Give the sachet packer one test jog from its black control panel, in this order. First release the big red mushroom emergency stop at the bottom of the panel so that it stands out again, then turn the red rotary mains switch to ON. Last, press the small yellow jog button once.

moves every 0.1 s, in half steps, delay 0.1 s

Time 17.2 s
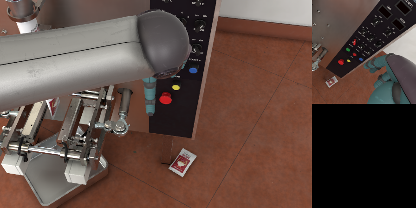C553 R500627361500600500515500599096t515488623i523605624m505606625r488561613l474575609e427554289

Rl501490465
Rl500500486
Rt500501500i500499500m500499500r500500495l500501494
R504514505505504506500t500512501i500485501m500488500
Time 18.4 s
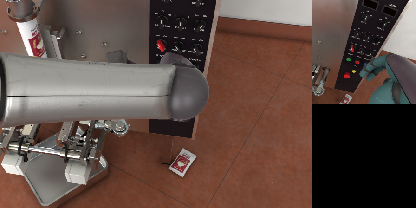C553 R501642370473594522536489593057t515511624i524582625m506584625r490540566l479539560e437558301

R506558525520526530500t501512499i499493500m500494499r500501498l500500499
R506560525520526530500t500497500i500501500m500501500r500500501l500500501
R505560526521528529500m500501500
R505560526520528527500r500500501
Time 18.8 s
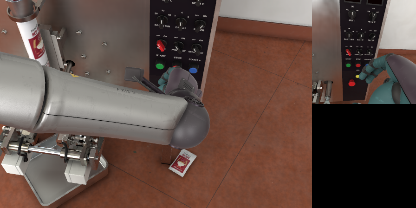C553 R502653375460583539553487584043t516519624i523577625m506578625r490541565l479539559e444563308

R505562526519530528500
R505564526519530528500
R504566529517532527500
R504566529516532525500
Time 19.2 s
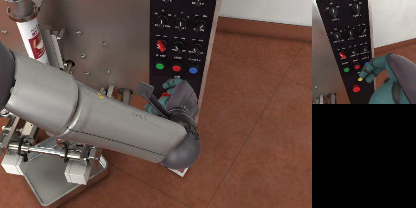C553 R503664381454569556570489571052t515513624i524580625m506581625r490540566l479539560e452569314

R503568530516534525500
R502570533516534525500
R502572536515536524500
R502574536514536522500
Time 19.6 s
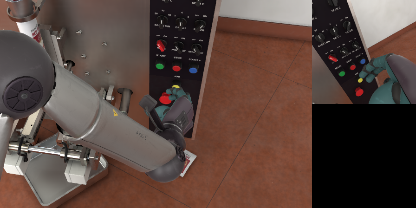C553 R504678389458554573586496552053t515513624i524581625m506581625r490540566l479539560e460580323

R500576537513538520500
R501576539513538520500
R501578539513540520500
R500578540512540519500e497572557
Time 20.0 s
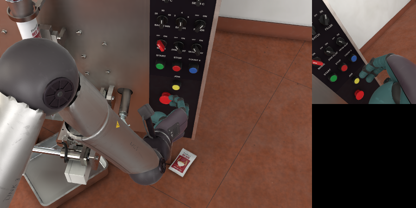C553 R505689396468544584594504533053t515513624i524581625m506581625r490540566l479539560e463588330

R500578540510540517500e490574557
R500578540512540516500
R500576540512542516500
R501574539512542516500
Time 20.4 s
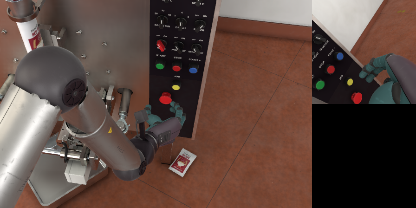C553 R506704404485535593598514510053t515513624i524581625m506581625r490540566l479539560e462602339

R500572537511540514500
R500554527508530511500
R498530514505518506500
hold
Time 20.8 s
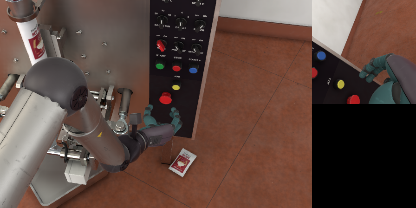C553 R506717411506527596596524487053t515513624i524581625m506581625r490540566l479539560e460616347

hold
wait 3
R499496498
hold
hold
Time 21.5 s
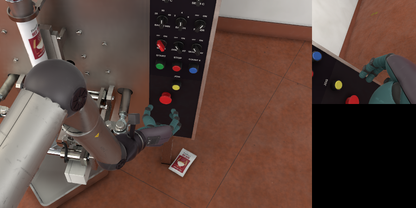C553 R506718411508527596596524485053t515513624i524581625m506581625r490540566l479539560e459616347

hold
R503522510506500508500
R505548524510502517500
R507574537513504528500
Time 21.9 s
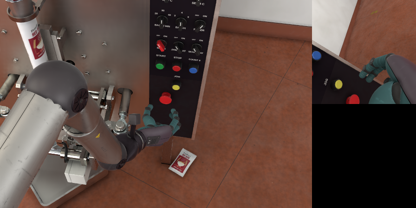C553 R507719412507525596595527486053t515513624i524581625m506581625r490540566l479539560e460616347

R509586548515504531500e530586500
R510588560515504531500e521596502
R511580569512502526500
R512556573508502517500
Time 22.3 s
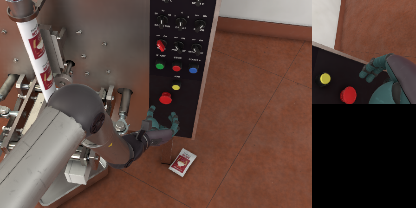C553 R508735422506518598588546487053t515513624i524581625m506581625r490540566l479539560e465631347

R512530570
R508510561
R507502550
R506498538
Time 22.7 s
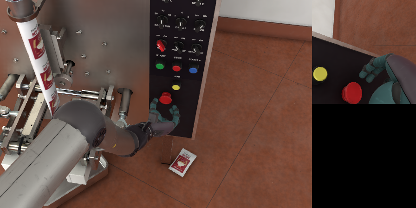C553 R510740435505516599585550487053t515513624i524581625m506581625r490540566l479539560e465644348

R504498529
R503496518
R500498507
hold
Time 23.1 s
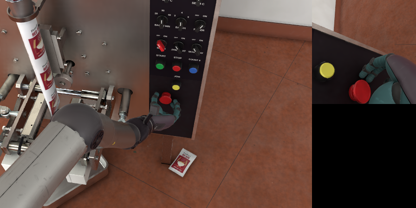C553 R511741440505516599585550487053t515513624i524581625m506581625r490540566l479539560e463647349

hold
Rt500507500i500494500m500494500
Rt500513500i500488500m500488500
Rt500512500i500488500m500488500
Rt500510500i500488500m500488500
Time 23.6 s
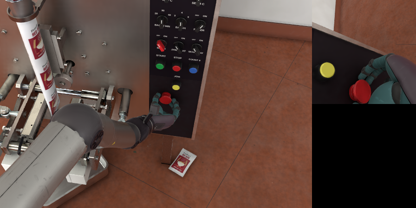C553 R511741440505516599585550487036t515521624i524572626m506573625r490540566l479539560e463647349

Rt500505499i499497499m500498499r500500499l500500499
Rt502522494i498491497m500492496r500500497l501500497
Rt504537486i497484494m500485493
Rt504539483i498480493m499482492r500500497l501500497
Rt504540483i498478493m499479492r500500497l501500497
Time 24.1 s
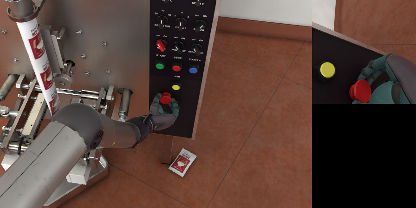C553 R511740440505516599585550487032t515524624i523570625m506571625r490540564l479539558e463647349

R501500494
R500500490i497478493r500500497l500500498
R499500488r500500497l500500498
R499500486
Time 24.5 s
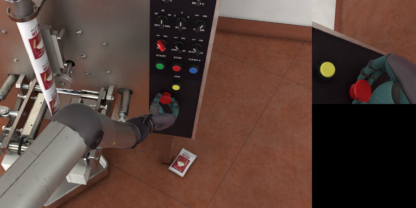C553 R511740440505516599585550488030t516524624i525570625m505570625r491540561l479539555e463647349

Rr499501497l500501498
hold
hold
Rt502531489i497484496m501485495
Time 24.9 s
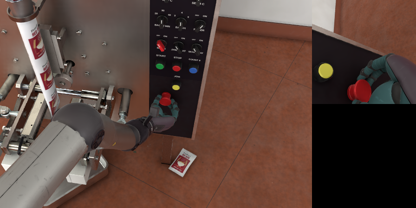C553 R510741438505516599585550488030t515524624i525569625m505570625r490541557l479540552e464646348

Rt500511498i499494499m500495499
Rt500499500i500501500m500501500r500500501
Rt500497500i500503500m499503500
R499498498t500496500i500505500m500505500
Rt500491500i500511500m500510500r500500503l500499504
Ri500507500m501506500r500500504l500499503
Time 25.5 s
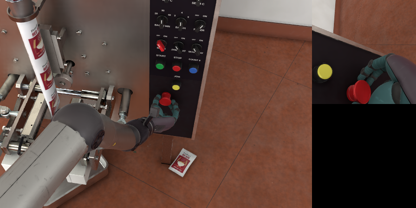C553 R511741438505516599585550487038t516520624i524572626m505573625r490541558l479540552e464646348

Rt500496500i499503500
R499498496t500501500r500500502l500500502
R496496481r500500502
R493494460r500500502
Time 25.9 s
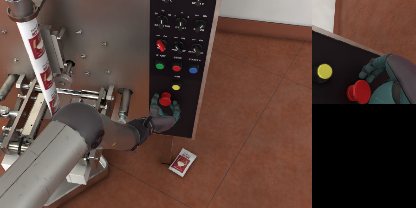C553 R511741438505516599585550487051t515513625i524579626m506579625r490541562l478539555e464646348

R492486449r500500502l501500502
R491478447r500500502
R494480465r500500502
Rl500500502
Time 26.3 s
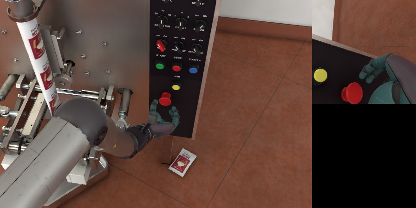C553 R509739430506516599585550487049t515515625i524579626m506579625r490541564l479539558e466640347

R499496496
hold
hold
R498474494500500487500t500512500i500488500m501488500
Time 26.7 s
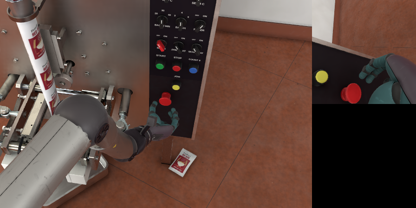C553 R509738428505516599585550487049t515515625i524579626m506579625r490541566l478539560e466638347

R496448488501500474500e472472516
R493424488503500463500t500512500i500488500m500488500
R490418487502500459500t500504500
R488414491503502458500t500504500m500496500
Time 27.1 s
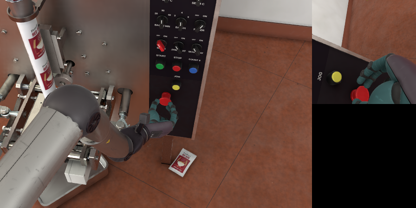C553 R508728426508514599592536488024t515527625i524566626m506566625r490541566l478539560e463634349

R488414491503502458500t500504499i500497499m500498499
R486414495503502458500t500510497i499495498m500495498r500500498l501500498
R486414495503500458500t499501500i500500499m500499500r500500501l501500500
R488414497503500458500i500502501m500501501r500500501
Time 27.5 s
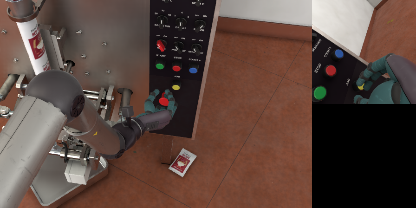C553 R506713425512510599599511487012t515534623i523561624m506562624r490541565l479539559e456627351

R487414500503500458500t500496501l500500501
R488416501503502458500
R489414506505502456500e464484509
R491416512505502456500e464488509
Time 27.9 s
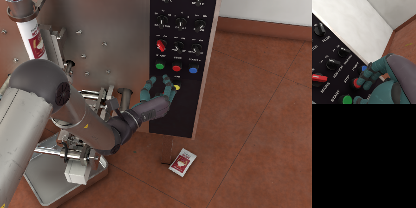C553 R504697425514505599598484487018t515530624i523564626m506563625r490541566l479539560e451621353

R493418520505500459500
R496432535501500472500
R503450548
R505472551
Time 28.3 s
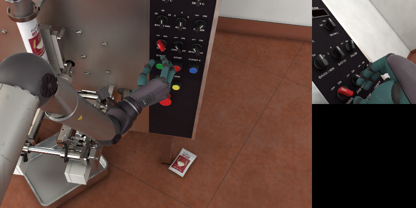C553 R503683430515500599592463486018t515530624i523564626m506563625r490541566l479539560e445619354

R507486547
R506496538
R504498529
R502500516
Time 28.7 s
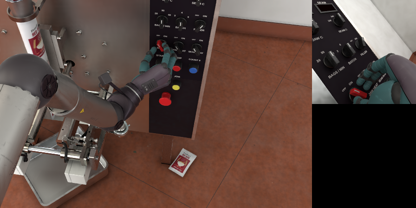C553 R504681438515500599592463486018t515530624i523564626m506563625r490541566l479539560e445620354

hold
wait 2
R499498498502500503500t500504500i500493499m500495500
R499498498502500506500
R500498497503500508500t500504500i500494500m500495500
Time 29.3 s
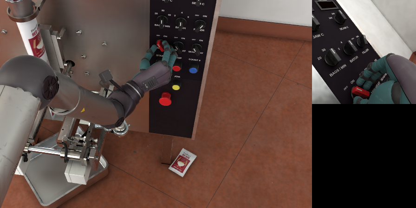C553 R504681440515500599592463486016t515531624i523562626m506562625r490541566l479539560e445621354

R502498499503500510500t500504500i500496500m500499499
R500498500504500522500t500504500i500495500m500500499
R500498500505500536500t500504500i500497500
R500498497506500545500t500506498i499496498m500495498
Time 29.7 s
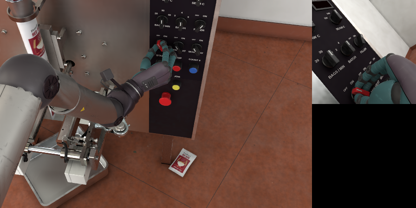C553 R505681440515499599594471485007t515536624i524556626m506560625r490541566l479539560e446619354

R500498497509500548500t503521491i497489495m499487494r500500497l500500498
R500498500509500548500t506535481i496483491m498480490
R500500497507500550500t507538479i496483492m498478489r500500497l501500497
R500502497507498550500t509537479m500477488r500500497
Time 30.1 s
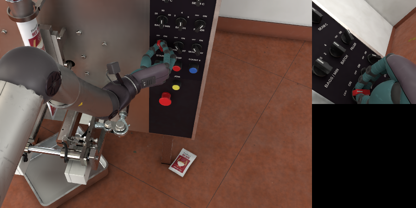C553 R505681440516499599599499484004t512537624i522553624m504561625r490541564l479539558e449611350

R499502498507498550500i496483491m503480489r500500497l501501497
R499498498507498550500r500500497
R500496497507500550500i492484492m498480489r500500497l500500498e521464472
R499498498507500550500l500500498
